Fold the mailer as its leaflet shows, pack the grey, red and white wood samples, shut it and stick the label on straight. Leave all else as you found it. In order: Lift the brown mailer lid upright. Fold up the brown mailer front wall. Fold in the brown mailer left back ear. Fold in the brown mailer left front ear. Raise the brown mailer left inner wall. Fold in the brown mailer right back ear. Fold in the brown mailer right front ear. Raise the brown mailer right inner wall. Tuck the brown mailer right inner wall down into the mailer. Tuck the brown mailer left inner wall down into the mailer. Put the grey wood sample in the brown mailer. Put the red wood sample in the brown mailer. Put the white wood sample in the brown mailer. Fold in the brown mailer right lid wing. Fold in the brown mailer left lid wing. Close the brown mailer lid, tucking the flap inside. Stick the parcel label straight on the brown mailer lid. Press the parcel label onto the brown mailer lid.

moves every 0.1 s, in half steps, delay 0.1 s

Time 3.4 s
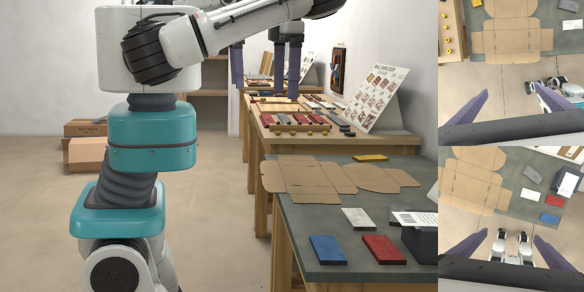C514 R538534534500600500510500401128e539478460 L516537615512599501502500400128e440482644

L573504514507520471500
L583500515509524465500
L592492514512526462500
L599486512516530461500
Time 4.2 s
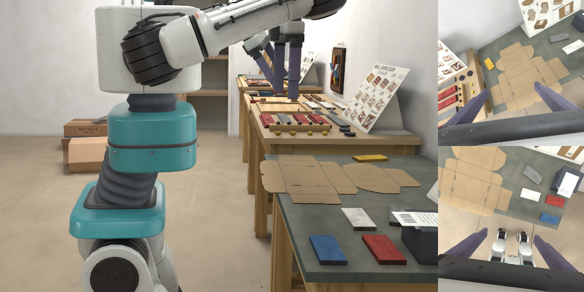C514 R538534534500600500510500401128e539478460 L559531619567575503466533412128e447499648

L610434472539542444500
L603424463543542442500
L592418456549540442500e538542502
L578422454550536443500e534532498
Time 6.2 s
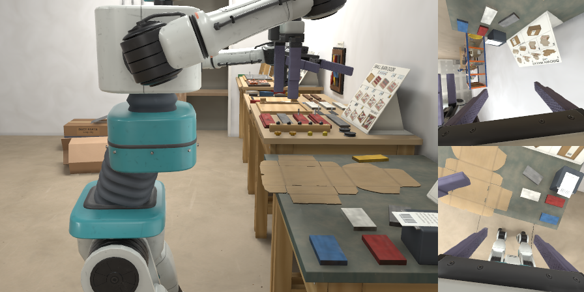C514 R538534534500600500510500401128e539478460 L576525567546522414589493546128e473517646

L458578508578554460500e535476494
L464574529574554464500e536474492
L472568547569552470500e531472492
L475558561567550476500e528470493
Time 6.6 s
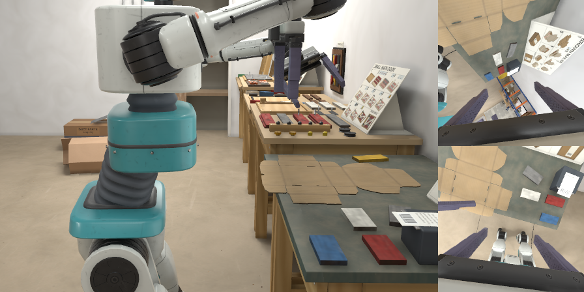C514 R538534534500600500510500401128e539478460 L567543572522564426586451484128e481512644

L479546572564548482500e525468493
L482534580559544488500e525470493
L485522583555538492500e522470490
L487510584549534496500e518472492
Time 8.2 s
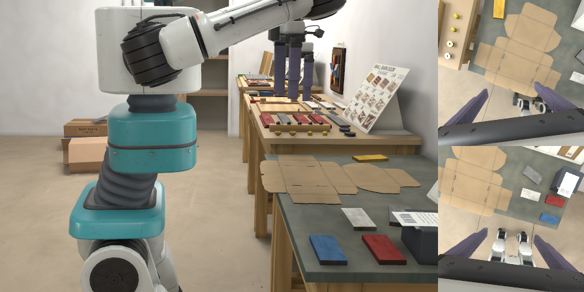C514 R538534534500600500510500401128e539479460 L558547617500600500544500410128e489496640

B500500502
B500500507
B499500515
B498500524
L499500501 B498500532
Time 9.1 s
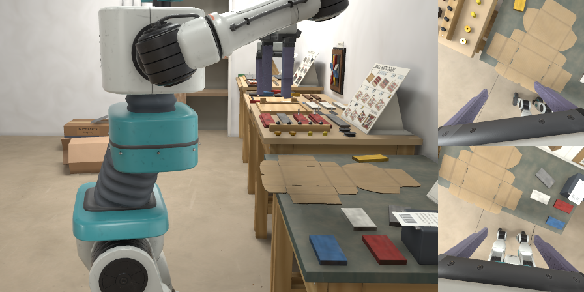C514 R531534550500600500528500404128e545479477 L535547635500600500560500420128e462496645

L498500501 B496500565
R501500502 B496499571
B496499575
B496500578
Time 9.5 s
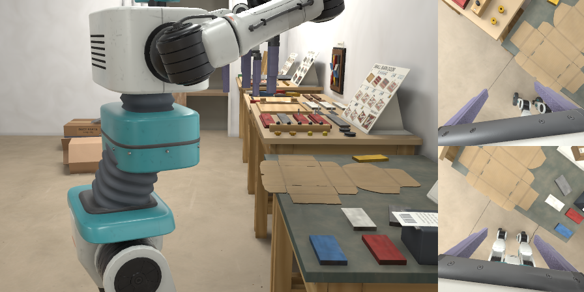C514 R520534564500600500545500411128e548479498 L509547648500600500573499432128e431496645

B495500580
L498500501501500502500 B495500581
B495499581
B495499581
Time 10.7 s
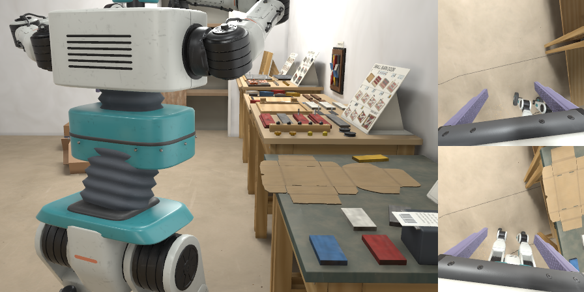C514 R463534595500600500592500461128e528479560 L400547652500600500600500495128e346496602

R502500500 B498500539
B498500531
L502500501 B499500523
B499500515
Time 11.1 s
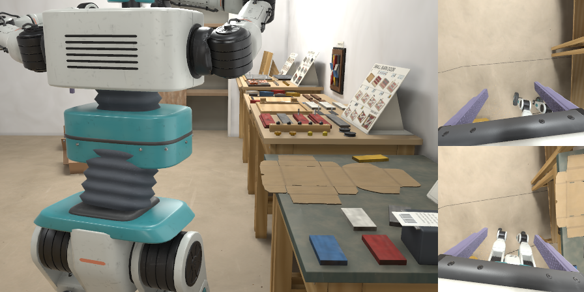C514 R454534596500600500596500471128e522479568 L385547646500600500600500505128e337496592

R502500501 L504500501
B505500502
R503500499 B515500503
B526500507
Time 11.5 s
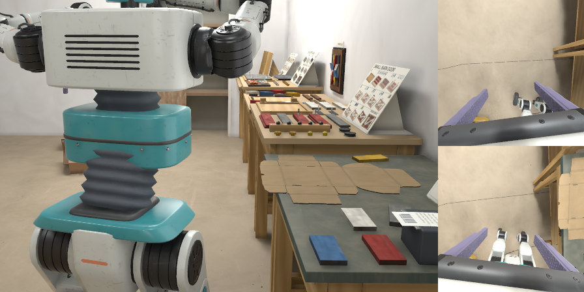C514 R453533598500600500596500472128e522479571 L384546647500600500600500507128e337496593

B537501510
B547501512
B554501514
B559501516
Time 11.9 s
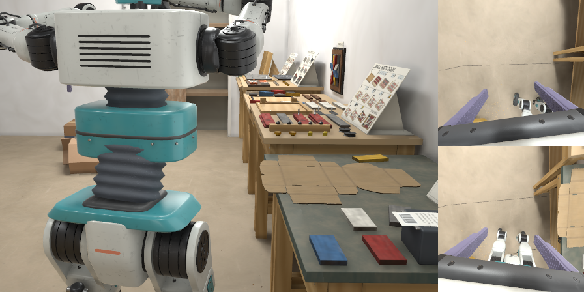C514 R455533614500600500597500475128e525479593 L384546662500600500600500510128e338496608

B563501518
B566501518
B566501517
B563501517
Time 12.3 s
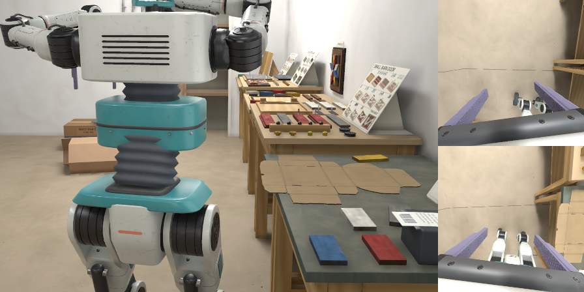C514 R456534646500600500598500481128e527479625 L383547689500600500599500516128e340496629

B559501516
B553501514
B545500512
B536500510
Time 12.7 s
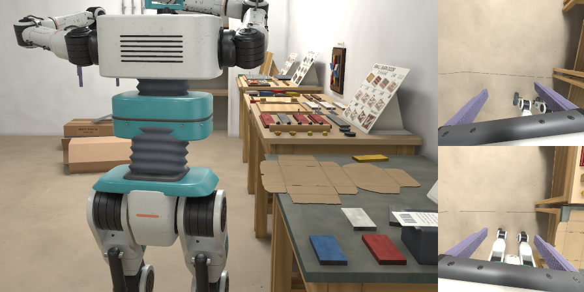C514 R456534667500600500599500485128e528479651 L381547707500600500598500520128e341496648

B525500507
B514500504
B505500500
B500500494
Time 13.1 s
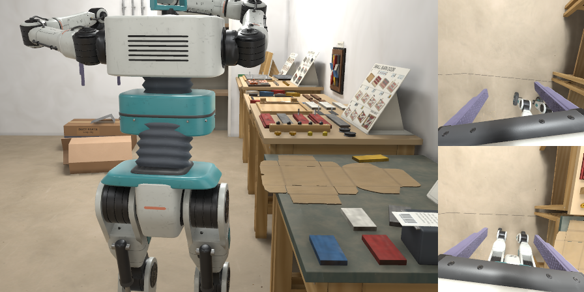C514 R456534677500600500599500486128e528479660 L380547715500600499598500521128e341496654

B499500485
B500500477
B500500468
L502500501 B500500460
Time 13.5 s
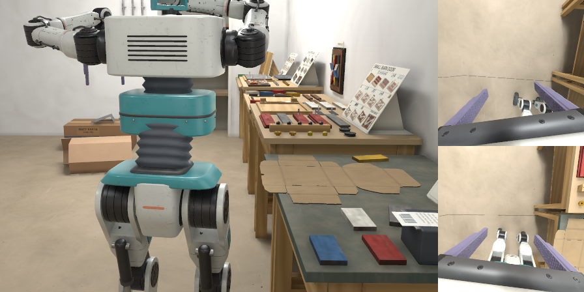C514 R462534676500600500598500480128e533479654 L389547720500600500599500515128e346496661

L502500501 B501500453
R502500501 L502500501 B501500447
B500500440
L502500501 B500500434
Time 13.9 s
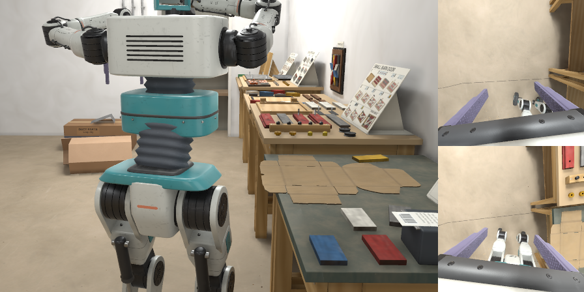C514 R475534675500600500594500467128e544479642 L409547728500600500600500501128e360496678

B500500430
L502500500500502500500 B500500426
R500500498 B500500422
R500500498 B500500420
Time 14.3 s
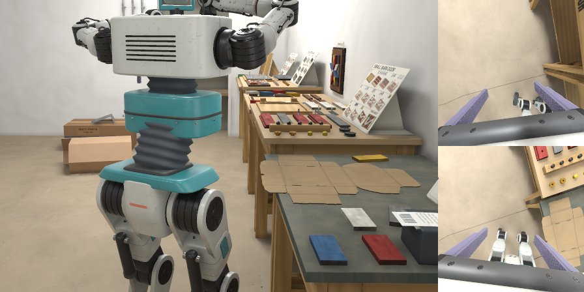C514 R497534668500600500583500444128e555479621 L446547736500600499597500476128e384496698

B500500419
B500500418
B500500418
B500500420
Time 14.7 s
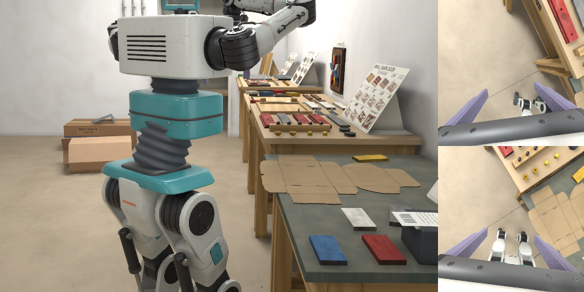C514 R515534657500600500569500428128e561479596 L480547735499600499589500455128e415496712

B500500422
B500500425
B500500429
B500500435
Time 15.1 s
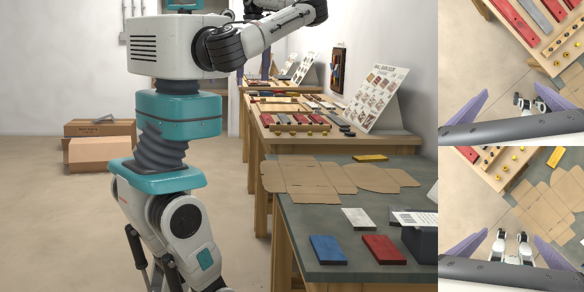C514 R532534640500600500548500412128e561479572 L519547724499600500575500434128e446496719

B500500440
L498500501 B500500446
B500500452
B500500460
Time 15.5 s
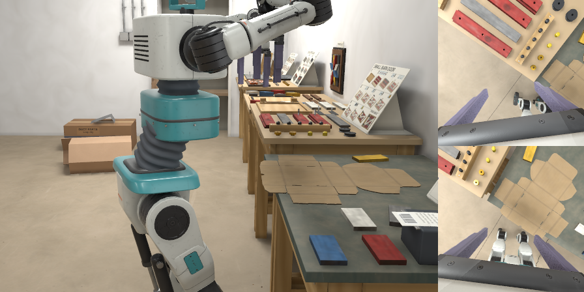C514 R540534627500600500533500405128e558479555 L541547712499600500562500422128e469496719

L498500501 B500500468
B500500476
R498500501 L498500501 B500500485
L498500501 B500500493
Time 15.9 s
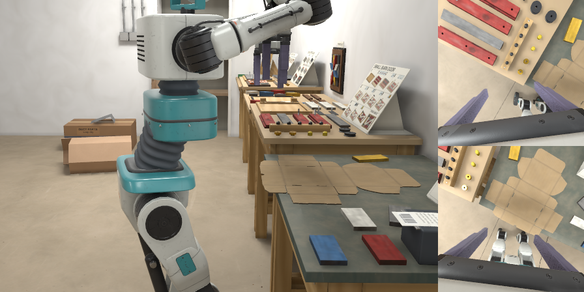C514 R544534620500600500525500403128e555479547 L551547705499600500556500417128e479496718

R500500503
L498500501
R500500500
hold
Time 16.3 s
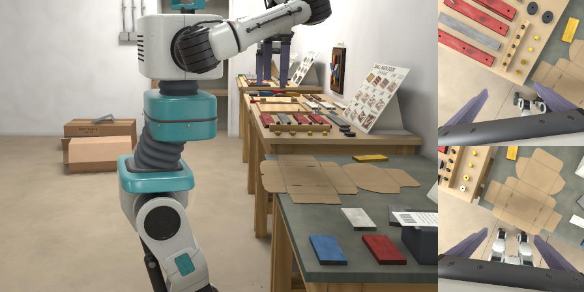C514 R544534621500600500525500403128e555479547 L551547705500600500556500417128e479496718

L500500500500498500500
hold
hold
E495502
E475507
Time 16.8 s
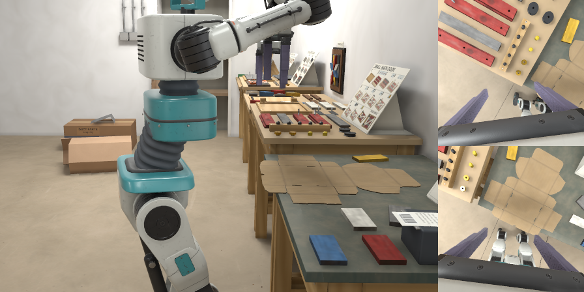C514 R544534620500600500525500403128e555479547 L551547705500600500557500418128e479496718

E445517
E411527
E384535
E370539
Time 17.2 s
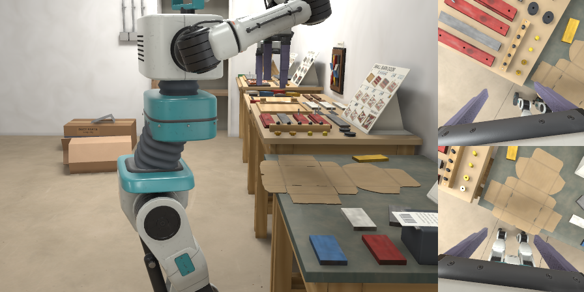C514 R544534620500600500525500403128e555479547 L551547705500600500557500418128e479496718

E371539
E388534
E419524
hold
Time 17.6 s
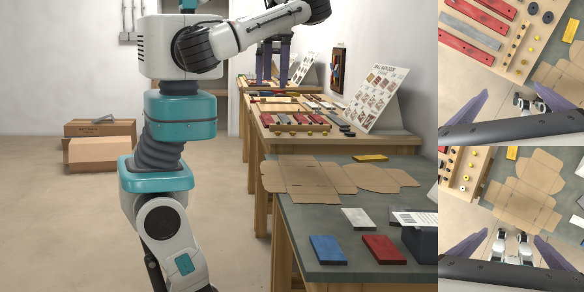C514 R544534620500600500525500403128e555479547 L551547705500600500557500418128e479496718

hold
hold
hold
hold
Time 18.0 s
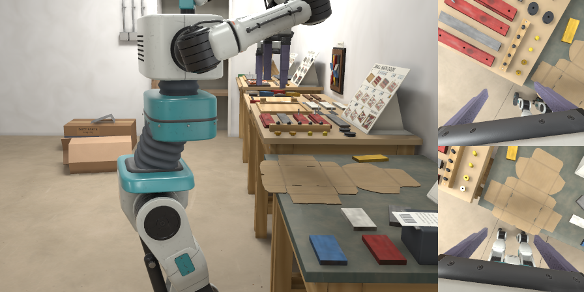C514 R544534620500600500525500403128e555479547 L551547705500600500557500418128e479496718

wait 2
R524516485500516500500 L507520460504510490460
R547532471500532500500 L514542420506518480460
R555540463500540502500 L516550402505520476460
R555538465498540502500 L516548404505520476500
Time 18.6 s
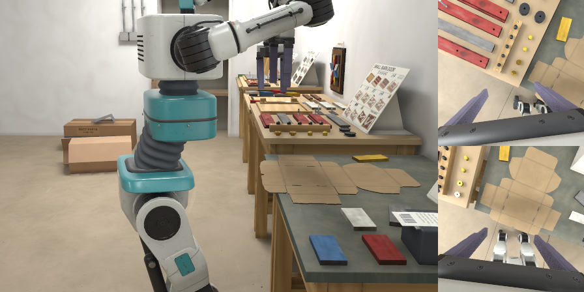C514 R550538616500600500510500400128e558482541 L553552694509600503549498413118e477499719

R555538467498538500500 L514548404505522476473
R555536467498538500500 L514548404505522476500
R555536465500538500500 L514548404505522476500e522510494
R555538465500538500500 L516546402505522476500
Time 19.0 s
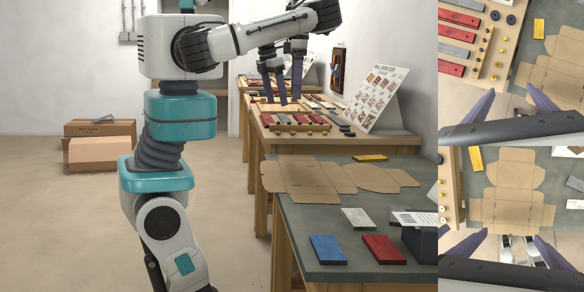C514 R564547608498600499476499403128e560486534 L556564670530595505532495405088e481502718

R555538465498538500500 L516546404505520476500
R555538467498540500500 L516548404505520476500
R555538467500540500500 L516546404505522476500
R555538467500538500500 L514544402505522476500
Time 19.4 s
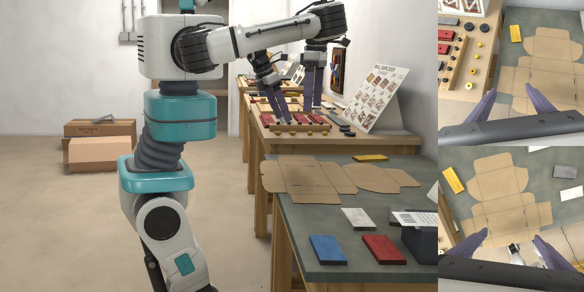C514 R576556600498600499449498414128e561491527 L559575649548588503516495401080e492508713

R555538465498538500500 L514544402505522476500
R553536465498538500500 L514544404505522476500
R553536467500538500500 L514542406505520476500
R555538467500538500500 L512538416506518478500
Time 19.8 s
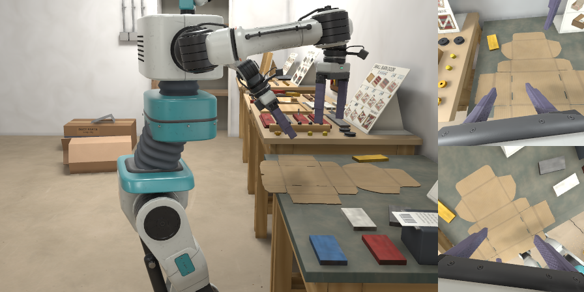C514 R587564593497600499426497433128e562495523 L562584628562578498499498400080e507519702

R555538465498538500500 L507522448504512488500
R555538467498538500500 L504506484500504496500
R555538467500538500500
R555536467500538500500
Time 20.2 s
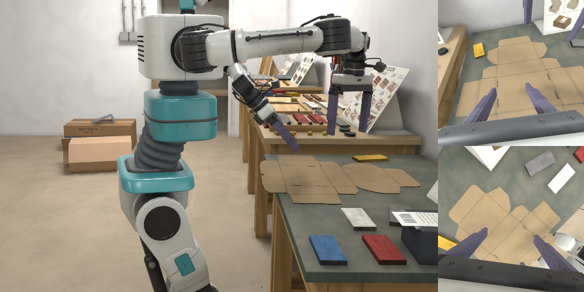C514 R598572586495600499411496454128e563500522 L563587621567574496494500400080e510523697

R555536467498538500500
R553538467498538500500
R553538467498538500500
R555536467500538498500 L500500500
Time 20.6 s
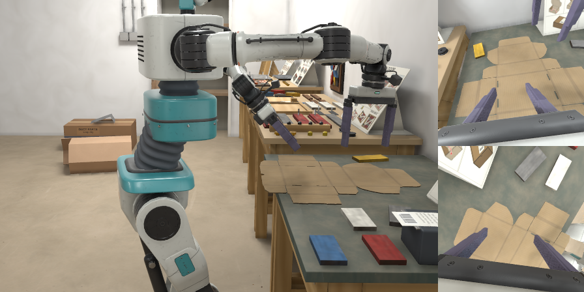C514 R610580578494600500402494482128e563505525 L563587621567574496494500400080e510523697

R549534471500534498500
R539528477500528498500
R524516487498516500500
hold
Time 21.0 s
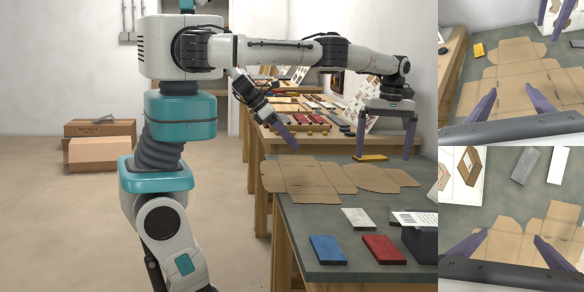C514 R620586572494600501400494505128e563509529 L563587621567574496494500400080e510523697

hold
hold
R498536500500500498500 L498536500
R496572500 L498570502502500500500
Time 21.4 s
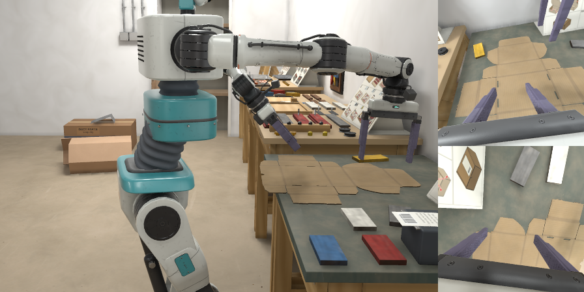C514 R620589572495600500400495506128e563511529 L563590621567574496494500400080e510525697

R496576500 L498572500e506520486
R500558502 L498558496e543456467
R498550502 L496550494498502500500e578394432
R500546500 L498546500e590368394
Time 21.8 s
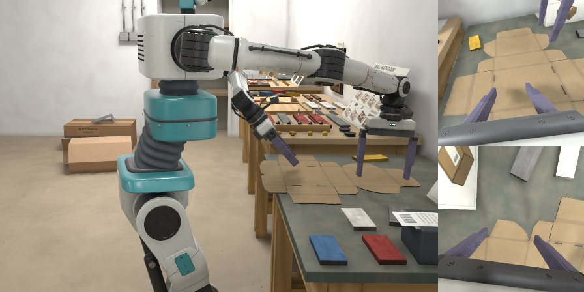C514 R619602573495600500400495506128e562518532 L563603620567574496494500400080e518517689

R500540500502500498500 L500538506e579374358
R494524500 L500524510502498502500e547416387
R490508498 L498520510e517470448
R488500502 Le504500488
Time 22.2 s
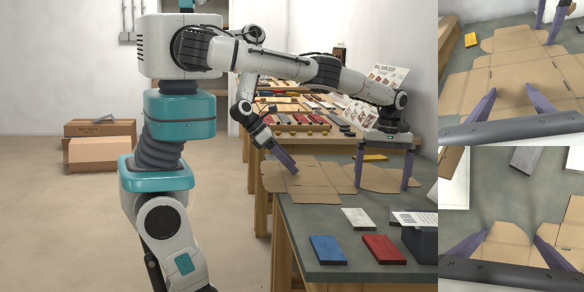C514 R618609572496600501400496506128e561520531 L563607620568573495492500400080e529498668

R486498504 L498520510
R486498506 L500520510502496504500
R490496506
R490494506
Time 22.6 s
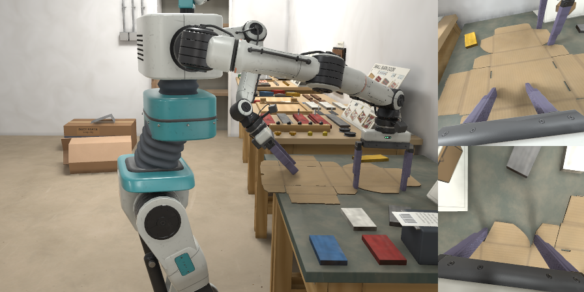C514 R617608572497600500400497507128e562519528 L563607620568573495492500400080e529497667

R490492506
R490490508
R490488508
R490484508
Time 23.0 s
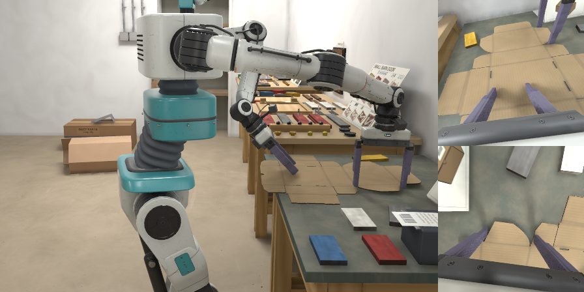C514 R617606572498600500400498507128e562518527 L563607620568573495492500400080e529497668

R488480508
R486476508
R484472508
R480470508
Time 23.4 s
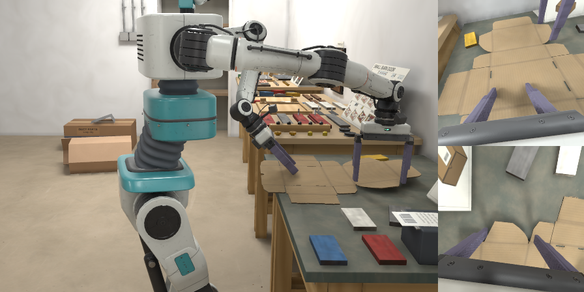C514 R616600572498600500400498507128e562515525 L563607620568573494492500400080e529497668

R476466509
R468462509500496506500
R462458509e500466478
R450456511
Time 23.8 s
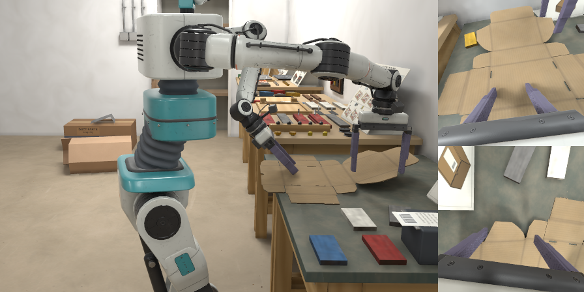C514 R613591572499600500400499508128e563509520 L562607620568573495492500400080e529497668

R444456511
R480486508
R538524505
R560558503
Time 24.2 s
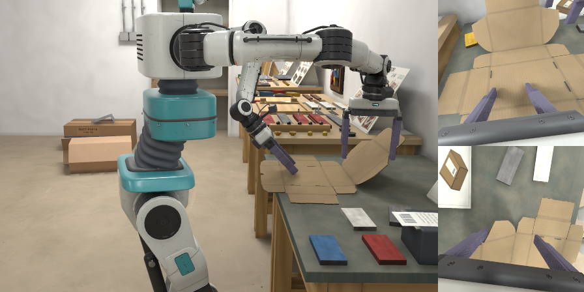C514 R609586573497600500400497507128e563507520 L562607620568573495492500400080e529497668

R556572499
R534578499
R510574500
R486528500
